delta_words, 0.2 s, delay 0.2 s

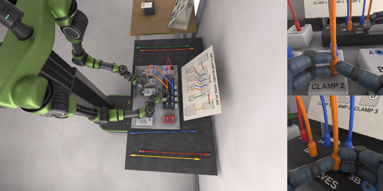R 68 1118 421, 82 23 52, 56 -12 -82, 4, tips 0 -9 128, 12 12 131, -12 12 132. L -87 1121 527, 96 27 -5, -8 13 -99, 4, tips 0 8 128, 12 -12 131, -12 -13 132. Base. Camera 2014, -11 94 33, 99 11 0

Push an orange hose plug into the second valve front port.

R down 11 tipleft 1 close 4t500510494i500489494m500488493 L left 1 down 10 tipaway 0 close 4t500490494i500511494m500513492 B500500500
